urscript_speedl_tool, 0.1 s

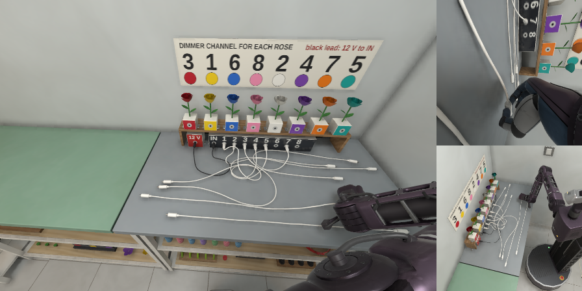R 438 512 269, 72 69 -3, 8 -3 100, 2, tips 16 28 90, 15 49 91, 5 36 59, -8 34 52, -17 33 47. Base. Camera 542, 0 68 73, 100 0 0

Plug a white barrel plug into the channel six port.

speedl(in_tool([0.032, 0.146, -0.147, -0.48, -0.03, -0.52]), a=5)
rq_move(255)
set_thumb([0.000, 0.000, 0.000])
set_index([0.000, 0.010, 0.000])
set_middle([0.000, 0.000, -0.016])
set_ring([0.000, 0.000, 0.000])
set_little([0.000, 0.000, 0.000])
set_base([0.000, 0.000, 0.00])
